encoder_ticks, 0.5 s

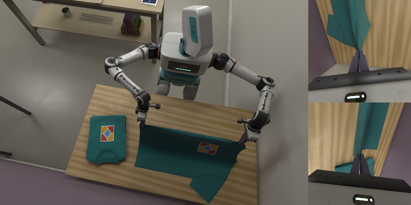R joints 112 42 -99 99 91 -83 -34, 546 -195 216, 34 0 -94, 94 1 34, 4. L joints 93 68 -73 89 84 -91 -69, 543 433 216, 34 0 -94, -94 -1 -34, 5. Torso joints 321. Base. Camera 858 -58 1384, -38 -7 -92, -19 98 0
3324,2523,924,3173,3080,1107,1666,4,3107,2818,1214,3063,3001,1013,1266,5,321,0,0,2048

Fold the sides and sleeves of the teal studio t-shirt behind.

3313,2572,901,3296,3054,1128,1742,0,3059,2909,1207,3189,3009,1054,1305,0,322,0,0,2048
